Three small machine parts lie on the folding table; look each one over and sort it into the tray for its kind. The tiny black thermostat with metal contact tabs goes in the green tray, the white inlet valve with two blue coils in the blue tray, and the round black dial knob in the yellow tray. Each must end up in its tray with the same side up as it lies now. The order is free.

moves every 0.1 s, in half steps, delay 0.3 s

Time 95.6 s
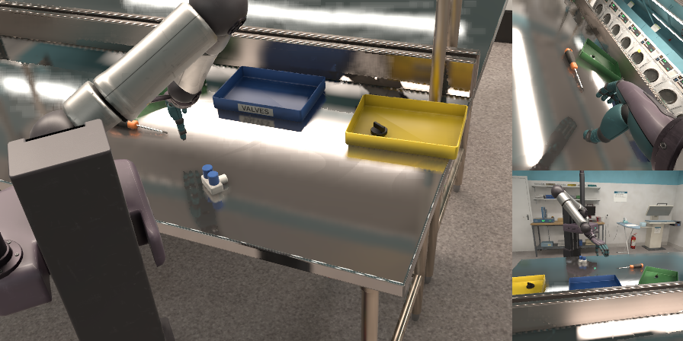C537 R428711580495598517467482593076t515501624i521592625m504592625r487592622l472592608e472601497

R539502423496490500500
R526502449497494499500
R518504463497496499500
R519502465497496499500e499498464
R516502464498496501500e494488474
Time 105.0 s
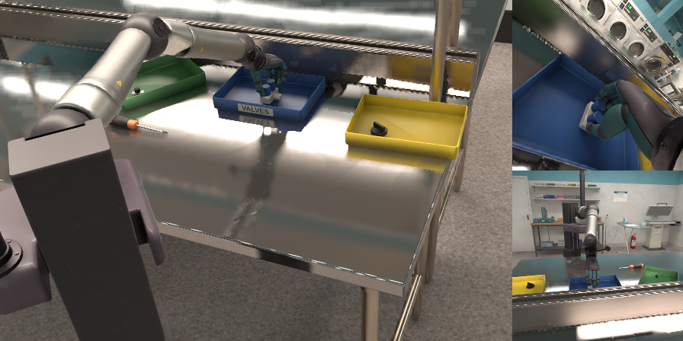C537 R483723644506599512544486588050t515515624i521579626m504582626r487574622l472576609e426634547

Rt500485500i500513500m500511500
Rt500492500m500503500
Rt500499500l500503499
Rr500501500
R499486496
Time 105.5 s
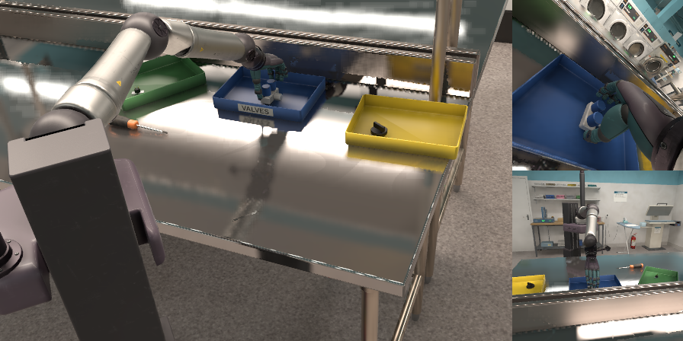C537 R483723644506599512544486588084t515498624i521596625m504598625r487594622l472595607e426634547

R499464496
R497432497
R496398495
R494378485
R489370466
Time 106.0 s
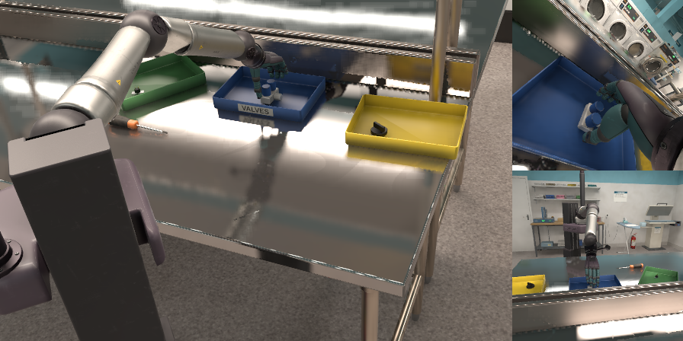C537 R483720644506599512544486588084t515497624i521597626m504596625r487597622l472597606e426633547

R481386451
R479412446
R482446453e477432474
R489474470
hold
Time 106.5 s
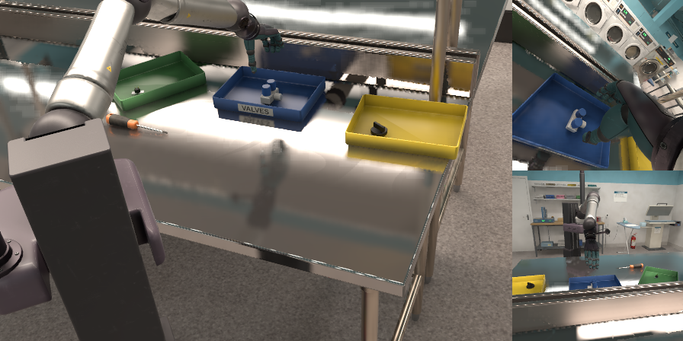C537 R481696639507599513545486588084t515497624i521597626m504596625r487597622l472597606e422613543

hold
hold
hold
hold
hold
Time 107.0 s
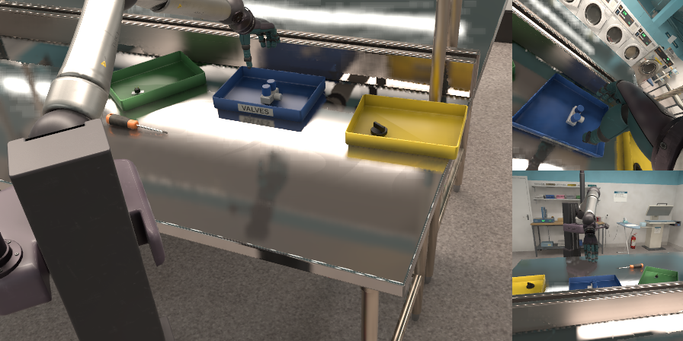C537 R479692635507599512544486588084t515497624i521597626m504596625r487597622l472597606e419604540

hold
hold
hold
hold
hold
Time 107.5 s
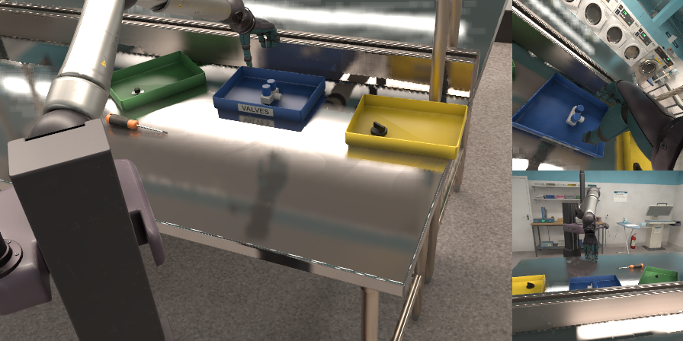C537 R479692635506599512544486588084t515497624i521597626m504596625r487597622l472597606e419604540

hold
hold
hold
hold
hold
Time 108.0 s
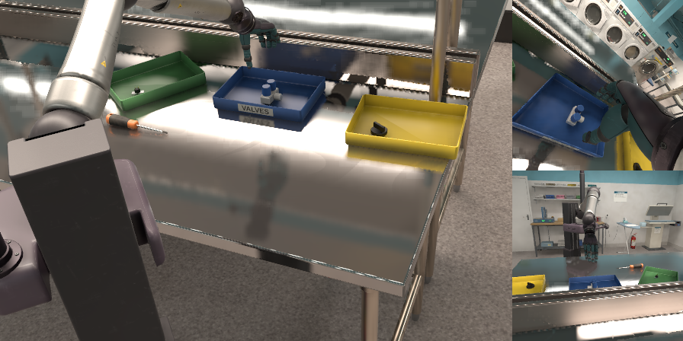C537 R479692635506599512544486588084t515497624i521597626m504596625r487597622l472597606e419604540

done
